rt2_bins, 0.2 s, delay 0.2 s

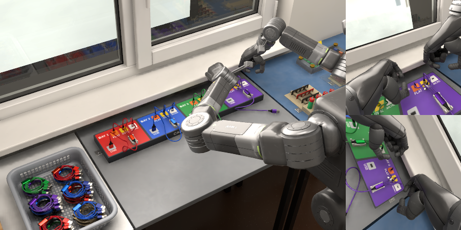R 626 -138 86, -20 -18 -97, 83 50 -26, 9, tips 18 30 106, 17 64 108, 6 43 74, -10 40 66, -21 39 59. L 650 -10 84, 21 -44 -87, -96 7 -27, 5, tips 18 -33 107, 18 -62 108, 6 -43 74, -10 -40 67, -22 -39 59. Base. Camera -462 888 1160, 64 -38 -67, -51 -86 0

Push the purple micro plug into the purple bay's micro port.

0 136 137 119 122 99 159 231 128 128 128 128 128 128 128 128 128 128 128 128 128 128 128 128 128 128 128 128 128 243 128 128 128 128 128 128 128 128 128 128 128 128 128 128 128 128 128 128
